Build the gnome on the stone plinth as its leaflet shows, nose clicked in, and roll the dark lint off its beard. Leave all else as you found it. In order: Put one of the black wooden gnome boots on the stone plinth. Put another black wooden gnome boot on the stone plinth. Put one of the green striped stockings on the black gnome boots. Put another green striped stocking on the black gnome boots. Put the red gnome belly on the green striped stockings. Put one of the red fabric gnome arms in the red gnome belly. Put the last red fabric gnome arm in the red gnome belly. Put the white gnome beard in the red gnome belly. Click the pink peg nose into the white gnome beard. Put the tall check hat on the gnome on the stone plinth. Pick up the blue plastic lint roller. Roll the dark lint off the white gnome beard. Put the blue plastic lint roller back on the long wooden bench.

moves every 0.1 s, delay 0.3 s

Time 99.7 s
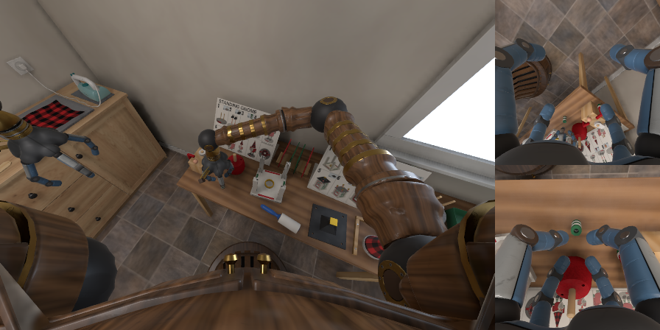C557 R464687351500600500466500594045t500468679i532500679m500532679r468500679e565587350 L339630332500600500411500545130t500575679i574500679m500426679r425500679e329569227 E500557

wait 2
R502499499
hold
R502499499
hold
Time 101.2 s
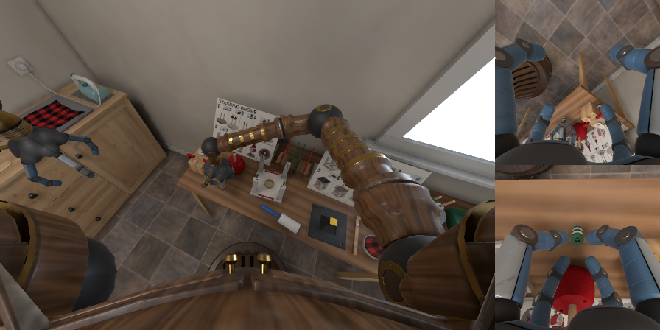C557 R465698351500600500466500594045t500468679i532500679m500532679r468500679e563593348 L339630332500600500411500545130t500575679i574500679m500426679r425500679e329569228 E500557

R501506499
hold
hold
Rt500503500i497500500m500498500r503500500
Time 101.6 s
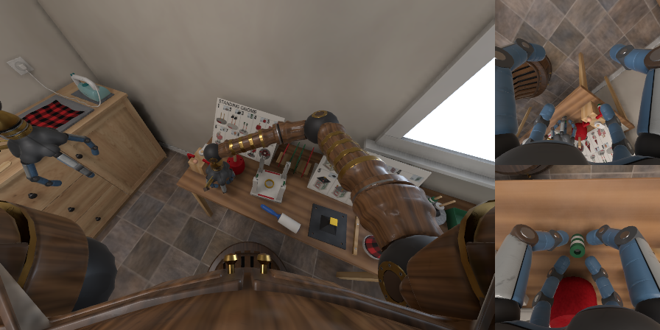C557 R465706351500600500466500594045t500468679i532500679m500532679r468500679e562597347 L339630332500600500411500545130t500575679i574500679m500426679r425500679e329569228 E500557

Rt500505500i494500500m500496500r506500500
Rt500505500m500496500
Rt500505500i494500499m500495500r506500499
Rt500505500i494500500m500495500r506500500
Rt500505500i495500500m500495500r505500500
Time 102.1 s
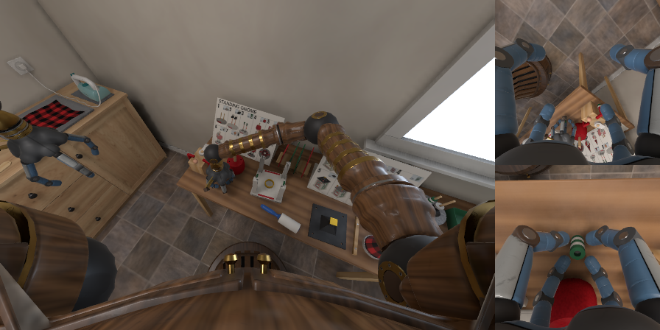C557 R465707351500600500466500594040t500471679i529500679m500530679r471500679e562598347 L339630332500600500411500545130t500575679i574500679m500426679r425500679e329569228 E500557

Rt500505500i495500500m500495500r505500500
Rt500505500i494500500m500495500r506500500
Rt500505500i494500500m500495500r506500500
Rt500503500i499500499m500495500r501500499
